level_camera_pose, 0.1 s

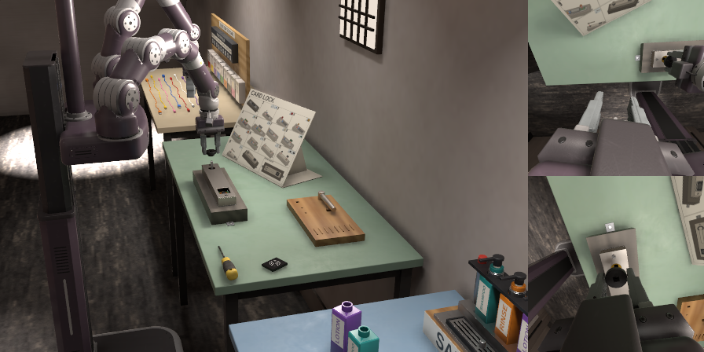R -194 795 2212, 1 100 1, 97 -1 26, 38. L -274 625 2376, 0 100 0, 3 0 -100, 46. Base. Camera 938, 0 38 93, 100 0 0
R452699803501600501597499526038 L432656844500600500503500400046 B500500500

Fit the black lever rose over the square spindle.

R452699802501600501597499526000
